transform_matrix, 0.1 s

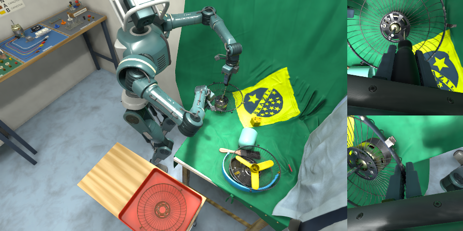R 396 -40 847, 27 29 -92, -63 -67 -40, 5. L 489 75 974, -1 0 -100, 55 84 -1, 29. Base. Camera 328 -888 1820, -11 61 -78, 99 14 -4
right matrix: 0.732 -0.625 0.269 0.396 -0.681 -0.671 0.293 -0.040 -0.003 -0.398 -0.918 0.847; gripper: 0.005
left matrix: -0.838 0.546 -0.010 0.489 0.546 0.838 -0.004 0.075 0.006 -0.009 -1.000 0.974; gripper: 0.029
base: 0.000 0.000 0.000

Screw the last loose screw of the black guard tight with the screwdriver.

right matrix: 0.737 -0.616 0.278 0.396 -0.676 -0.672 0.302 -0.040 0.001 -0.411 -0.912 0.848; gripper: 0.000
left matrix: -0.984 0.178 -0.008 0.488 0.178 0.984 -0.007 0.075 0.006 -0.008 -1.000 0.979; gripper: 0.000
